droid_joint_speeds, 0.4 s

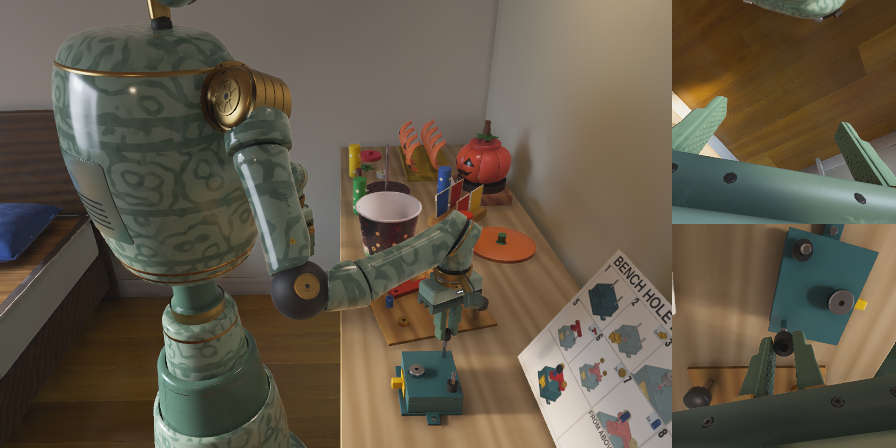R joints -22 33 33 106 82 -121 -46, 225 -529 116, 0 0 -100, -94 35 0, 19. L joints 13 -1 -38 86 45 -116 77, 346 40 31, 0 0 -100, 0 100 0, 110. Torso joints 447. Base. Camera -468 -922 773, 63 62 -48, 69 -72 -3

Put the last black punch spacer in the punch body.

[0.01, 0.00, 0.00, -0.02, -0.02, 0.02, -0.03, 0.84, 0.00, 0.00, 0.00, 0.00, 0.00, 0.00, 0.00, 0.00, 0.000, 0.000, 0.000, 0.000]
